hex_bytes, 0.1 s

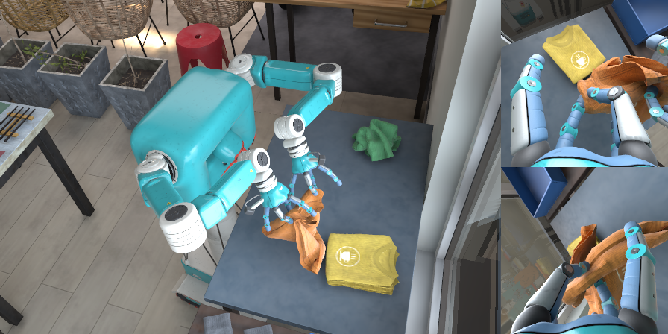R -16 1127 795, 41 83 -38, 22 32 92, 1, tips 0 2 121, 75 0 122, 0 16 121, -75 0 122. L 66 1127 900, 30 83 -48, -10 -47 -88, 0, tips 0 14 121, 75 0 122, 0 1 123, -75 0 122. Base. Camera 1369, -9 74 67, 99 12 0

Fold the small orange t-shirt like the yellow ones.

7997C28557BB7B3759FF180080080080080080080080080080080080082980C81780A84C771FFF800800800800800800800800800800800800800800800
